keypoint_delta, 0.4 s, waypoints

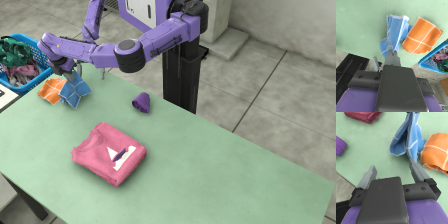R -361 991 1060, 5 58 -81, -100 0 -6, 94. L -418 911 970, 7 98 20, -93 0 36, 3. Base. Camera 1835, 0 76 65, 100 0 0

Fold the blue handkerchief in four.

R496500506497501498497500500 L500500500504499498495500502 B500500500
